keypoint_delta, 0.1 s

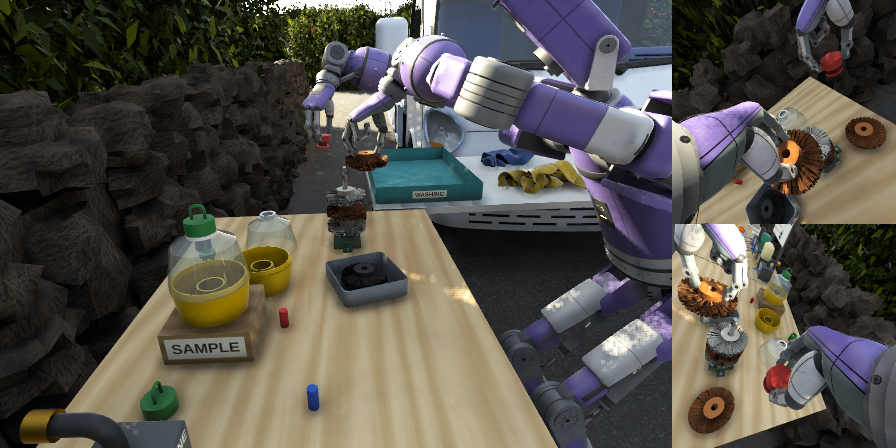R -49 208 1144, 0 100 0, -56 0 -83, 37, tips 16 19 124, 25 71 126, 7 71 125, -10 43 56. L 62 216 965, 1 100 0, 99 -1 -10, 35, tips 15 -21 124, 23 -72 125, 5 -71 125, -10 -44 56. Base. Camera 466, -2 38 92, 100 5 0

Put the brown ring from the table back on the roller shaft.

R500500500492500488508499512t504541484i496478493m499479491r500500500 L468468517483501503513499502t504464487i498520494m500518493r500500500 B500500500
